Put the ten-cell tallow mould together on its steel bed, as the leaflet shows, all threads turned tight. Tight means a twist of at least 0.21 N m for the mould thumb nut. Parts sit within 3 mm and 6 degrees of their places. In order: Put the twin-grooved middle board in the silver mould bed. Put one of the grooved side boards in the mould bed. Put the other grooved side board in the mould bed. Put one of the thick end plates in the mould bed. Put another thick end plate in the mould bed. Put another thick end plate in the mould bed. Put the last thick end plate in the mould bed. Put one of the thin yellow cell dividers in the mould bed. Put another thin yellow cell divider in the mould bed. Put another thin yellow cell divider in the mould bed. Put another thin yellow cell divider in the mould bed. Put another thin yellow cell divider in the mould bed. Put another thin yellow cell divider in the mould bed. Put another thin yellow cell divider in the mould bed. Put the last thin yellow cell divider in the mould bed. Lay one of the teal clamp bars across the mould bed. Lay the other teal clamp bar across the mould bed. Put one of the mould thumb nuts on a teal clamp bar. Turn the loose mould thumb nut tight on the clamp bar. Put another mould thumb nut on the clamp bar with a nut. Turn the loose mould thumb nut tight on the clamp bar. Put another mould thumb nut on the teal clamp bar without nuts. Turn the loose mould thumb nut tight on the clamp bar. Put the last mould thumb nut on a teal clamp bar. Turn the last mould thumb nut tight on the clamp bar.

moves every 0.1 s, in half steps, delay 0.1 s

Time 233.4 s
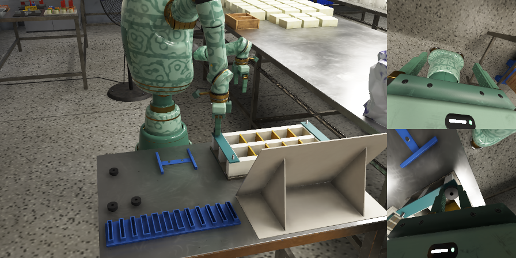C529 R521674552500600500514500599029e507549546 L561688699500600501523501403110e497649729

R501508498500534500500
R501508498500512500500
hold
hold
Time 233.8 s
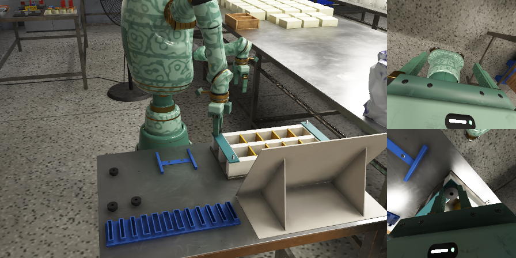C529 R521674552500600500535500594029e504549545 L561688699500600501523501403110e497649729

R501500498
hold
hold
hold
R500500500
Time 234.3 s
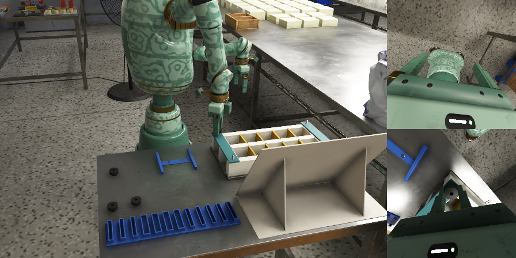C529 R521674552500600500535500594029e504549545 L561688699500600501523501403110e497649729

hold
hold
hold
R501502498501478498513
R501506498501450498500
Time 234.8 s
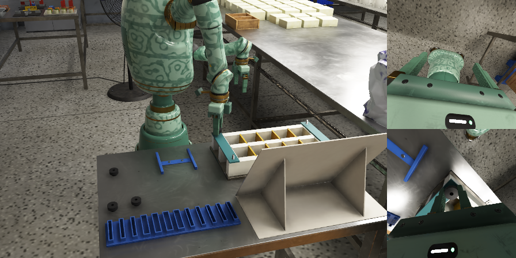C529 R521674552500600500535500594029e504549545 L561688699500600501523501403110e497649729

R501506498500422500500
R500500500500404500500
R500498500500396500500
R500498503500392500500
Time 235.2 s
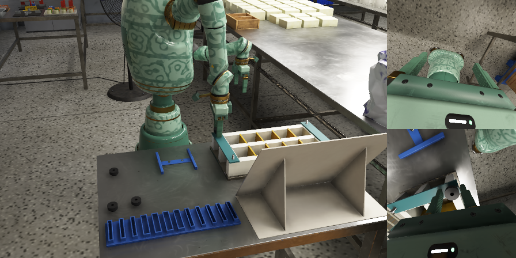C529 R522675551500600500480500598042e510549546 L561688699500600501523501403110e497649729

R500498500501392498500
R500498500501394498500
R500498500498394499500
R499498502498394499500
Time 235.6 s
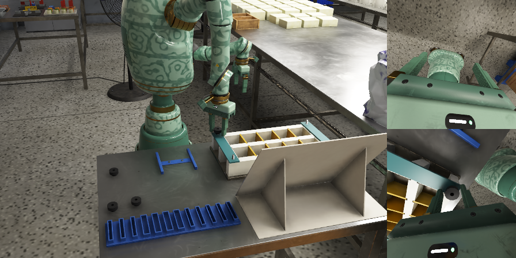C529 R522675551500600501414499551042e516548549 L561688699500600501523501403110e497649729

R497498500500394500500
R500500500500394500500
R500500500501394498500
R500498500501394498500
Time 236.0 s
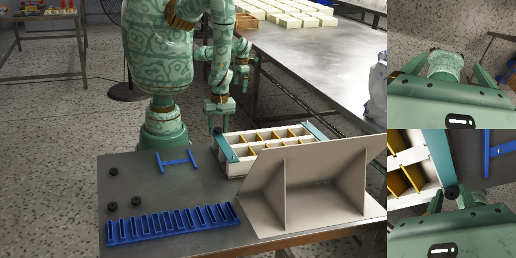C529 R522675552500600500404500471042e519547551 L561688699500600501523501403110e497649729

R498498499498394499500
R497500500498394499500
R499500502500394500500
R500500500500394500500
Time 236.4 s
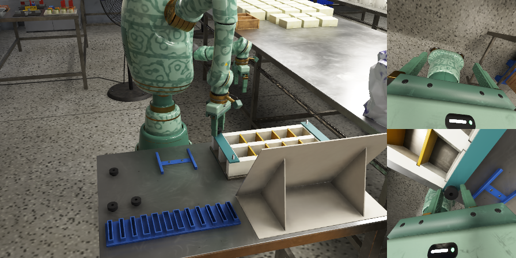C529 R521675552500600500457500410042e521547552 L561688699500600501523501403110e497649729

R500500500501394498500
R500498500501398498500
R498498499500416500500
R500500500500444500479
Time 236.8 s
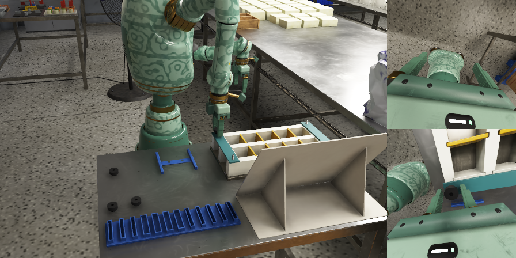C529 R522675552500600500537500407042e523547553 L561688699500600501523501403110e497649729

R500500500500492500500
R500500500500540500500
R500500500500576500500
R500500500500598500500
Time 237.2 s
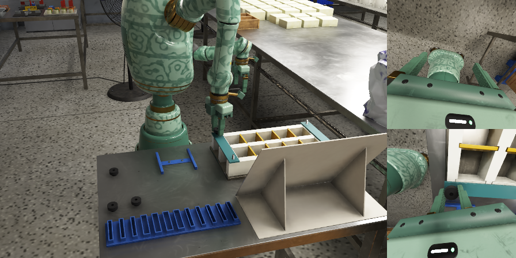C529 R521675552500600500546500411030e524548554 L561688699500600501523501403110e497649729

R500500500500608500500
R500500500500608500500
R500500500500606500500
R500500500500606500500
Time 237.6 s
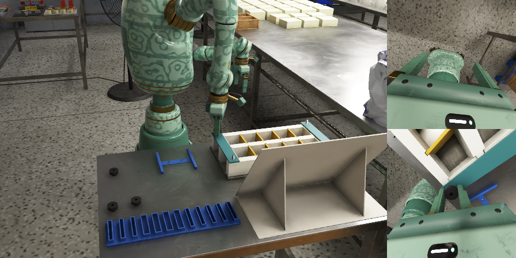C529 R521675552500600500468500405030e521547552 L561688699500600501523501403110e497649729

R500500500502608501500
R501500498502608501500
R501500498500606500500
R501500498500606500500
